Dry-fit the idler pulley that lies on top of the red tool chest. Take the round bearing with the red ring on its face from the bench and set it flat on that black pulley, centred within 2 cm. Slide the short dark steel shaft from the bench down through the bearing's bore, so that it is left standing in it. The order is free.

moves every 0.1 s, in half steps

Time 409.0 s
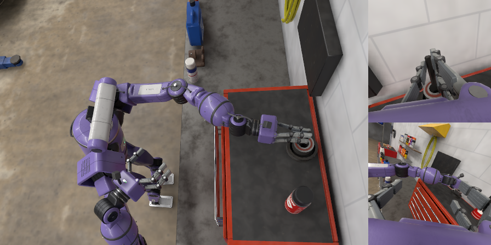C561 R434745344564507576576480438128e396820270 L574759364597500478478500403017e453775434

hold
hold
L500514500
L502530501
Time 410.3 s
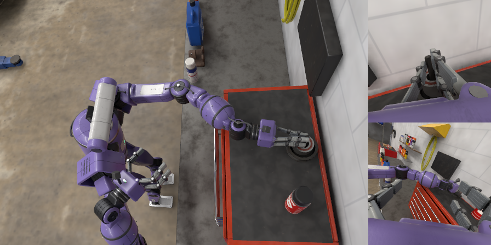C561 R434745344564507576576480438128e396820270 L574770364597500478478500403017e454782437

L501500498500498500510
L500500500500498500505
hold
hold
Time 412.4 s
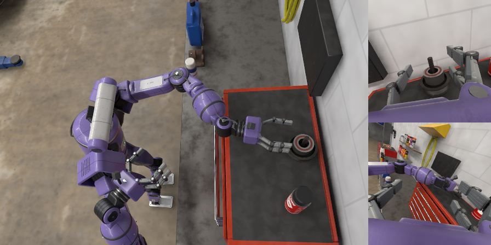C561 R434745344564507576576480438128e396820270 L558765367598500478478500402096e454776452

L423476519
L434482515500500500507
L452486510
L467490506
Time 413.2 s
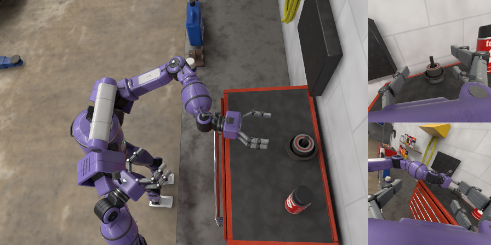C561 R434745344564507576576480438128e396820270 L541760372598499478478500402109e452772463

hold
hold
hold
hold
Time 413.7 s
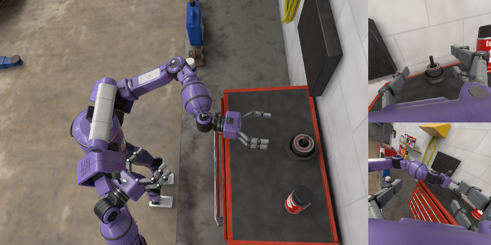C561 R434745344564507576576480438128e396820270 L541760372598499478478500402109e452772463

done
